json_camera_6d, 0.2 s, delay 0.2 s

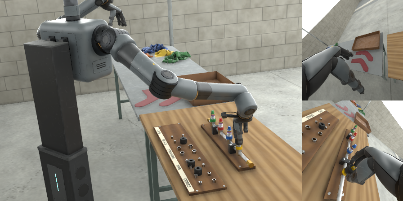R 384 166 1656, 9 94 32, 8 -33 94, 35, tips 17 21 123, 26 73 124, 6 72 125, -13 40 67. L -196 -430 2167, 7 94 34, -61 31 -73, 96, tips 17 13 122, 29 -106 123, 6 -107 125, -18 -107 121. Base. Camera 841, -7 -94 -34
{"right": {"position": [0.384, 0.166, 1.656], "rotation": [-0.993, 0.055, 0.106, 0.082, -0.331, 0.940], "gripper": 0.035, "thumb": [0.017, 0.021, 0.123], "index": [0.026, 0.073, 0.124], "middle": [0.006, 0.072, 0.125], "ring": [-0.013, 0.040, 0.067]}, "left": {"position": [-0.196, -0.430, 2.167], "rotation": [0.789, 0.154, -0.595, -0.610, 0.307, -0.731], "gripper": 0.096, "thumb": [0.017, 0.013, 0.122], "index": [0.029, -0.106, 0.123], "middle": [0.006, -0.107, 0.125], "ring": [-0.018, -0.107, 0.121]}, "base": [0.000, 0.000, 0.000]}

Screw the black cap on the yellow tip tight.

{"right": {"position": [0.385, 0.164, 1.655], "rotation": [-0.830, 0.244, -0.501, -0.552, -0.237, 0.799], "gripper": 0.024, "thumb": [0.017, 0.026, 0.123], "index": [0.026, 0.068, 0.124], "middle": [0.006, 0.068, 0.125], "ring": [-0.013, 0.040, 0.066]}, "left": {"position": [-0.195, -0.430, 2.168], "rotation": [0.789, 0.154, -0.595, -0.610, 0.306, -0.731], "gripper": 0.096, "thumb": [0.017, 0.013, 0.122], "index": [0.029, -0.106, 0.123], "middle": [0.006, -0.107, 0.125], "ring": [-0.018, -0.107, 0.121]}, "base": [0.000, 0.000, 0.001]}
